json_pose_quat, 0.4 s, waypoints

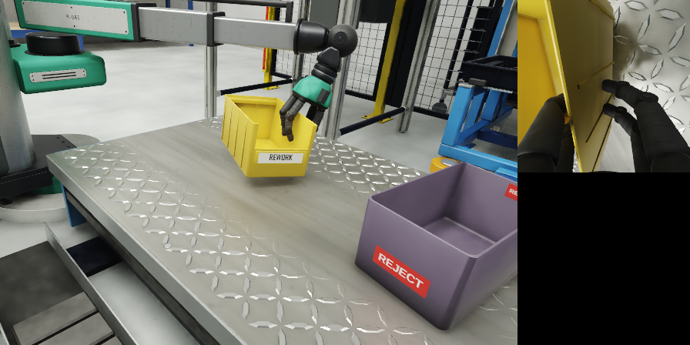R 341 -723 83, -37 18 -91, 82 -39 -41, 0, tips 18 -8 146, 18 4 146, -18 4 145, -18 -8 146. Camera -327 -1250 393, 65 62 -45, 71 -70 6
{"arm": {"position": [0.341, -0.723, 0.083], "rotation": [0.180, -0.827, -0.521, 0.109], "gripper": 0.000, "thumb": [0.018, -0.008, 0.146], "index": [0.018, 0.004, 0.146], "middle": [-0.018, 0.004, 0.145], "ring": [-0.018, -0.008, 0.146]}}

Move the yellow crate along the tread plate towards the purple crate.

{"arm": {"position": [0.321, -0.807, 0.084], "rotation": [0.183, -0.826, -0.521, 0.113], "thumb": [0.018, 0.021, 0.128], "index": [0.018, -0.034, 0.118], "middle": [-0.018, -0.033, 0.118], "ring": [-0.018, 0.030, 0.118]}}
